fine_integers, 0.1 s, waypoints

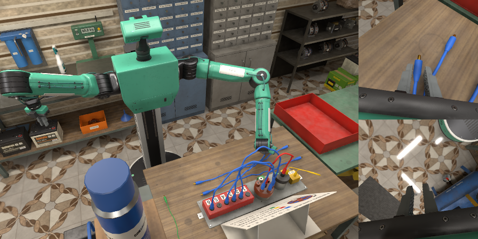R -38 -617 240, 1 0 -100, 50 87 0, 17. L 472 608 34, -34 61 -71, 87 49 0, 22. Base. Camera 1214 -220 1128, -72 25 -65, 35 93 -3
-3841,-61704,24003,8125,30290,48,1728,47154,60780,3432,-12242,-20890,-5037,2157,0,0,0

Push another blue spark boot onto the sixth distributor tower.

-3740,-61806,23950,8128,30297,68,1816,46690,61812,1432,-12248,-20882,-5048,2157,15,-73,3
